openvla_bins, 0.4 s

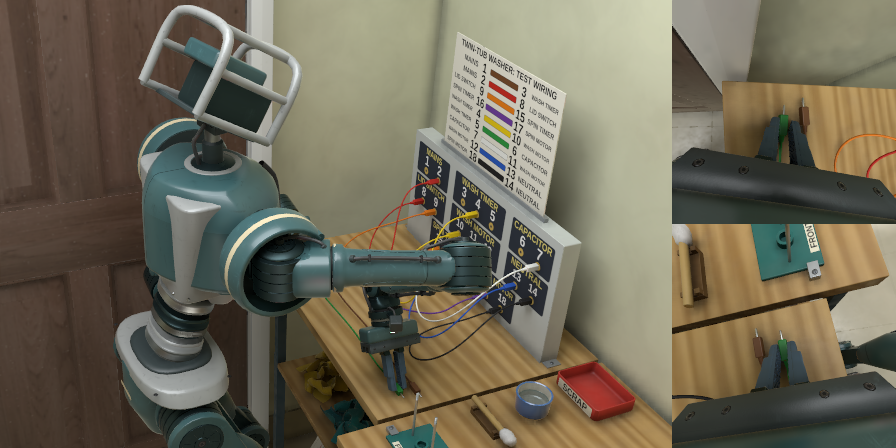R 122 319 1746, 16 99 3, -91 16 -38, 11. L -99 68 2162, 11 47 88, 97 -25 1, 14. Base. Camera 1149, 5 -87 -49

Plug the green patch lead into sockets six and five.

128 127 127 128 128 128 0 128 127 127 128 128 128 0 128 128 128
